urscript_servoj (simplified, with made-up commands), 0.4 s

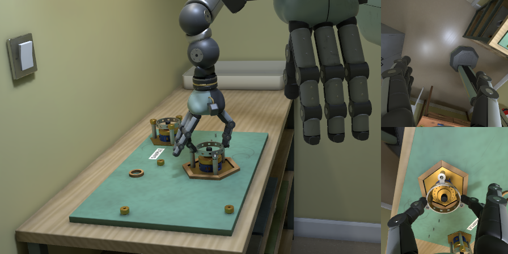R joints 87 55 -113 115 -68 -13 138, 420 -282 84, -1 -1 -100, 99 17 -1, 66, tips 0 -44 145, 23 89 140, 0 39 147, -23 78 145. L joints 0 130 4 126 -66 34 -135, 379 412 382, 0 0 -100, 0 -100 0, 126, tips 0 76 145, 23 -74 147, 0 -74 147, -23 -74 147. Torso joints 858. Base. Camera 543 924 540, -6 -95 -32, -99 9 -6
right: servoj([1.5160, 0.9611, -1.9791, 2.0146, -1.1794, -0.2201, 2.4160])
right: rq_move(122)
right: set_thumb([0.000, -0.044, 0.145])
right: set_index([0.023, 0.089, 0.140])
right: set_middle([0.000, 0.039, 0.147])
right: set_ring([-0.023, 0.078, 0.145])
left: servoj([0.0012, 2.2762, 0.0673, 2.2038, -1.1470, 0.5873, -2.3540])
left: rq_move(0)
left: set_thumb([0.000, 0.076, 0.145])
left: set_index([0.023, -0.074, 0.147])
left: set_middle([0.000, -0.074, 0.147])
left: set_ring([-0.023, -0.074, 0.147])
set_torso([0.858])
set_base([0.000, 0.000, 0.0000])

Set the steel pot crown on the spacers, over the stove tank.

right: servoj([1.5057, 0.9577, -1.9811, 2.0067, -1.1709, -0.2262, 2.4106])
right: rq_move(118)
right: set_thumb([0.000, -0.045, 0.145])
right: set_index([0.023, 0.090, 0.140])
right: set_middle([0.000, 0.040, 0.147])
right: set_ring([-0.023, 0.079, 0.145])
set_base([0.000, 0.000, 0.0003])
